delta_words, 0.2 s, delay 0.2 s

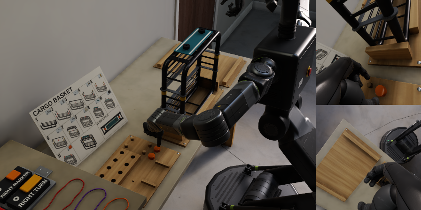R 349 788 1872, -70 61 37, 54 79 -29, 41, tips 15 19 124, 24 75 125, 6 75 125, -10 40 66, -21 39 60. L -2 1116 1234, 0 100 0, 21 0 -98, 27, tips 16 -18 124, 15 -76 125, 7 -44 74, -10 -40 66, -22 -39 60. Base. Camera 1180, 0 60 80, 100 0 0

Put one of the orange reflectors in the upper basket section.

R right 0 tipaway 0 open 1t500499500i500500501m500501500r500500500l500500500 L down 27 tipaway 0 close 1t501501500i500499500m500500500r500500500l500500500
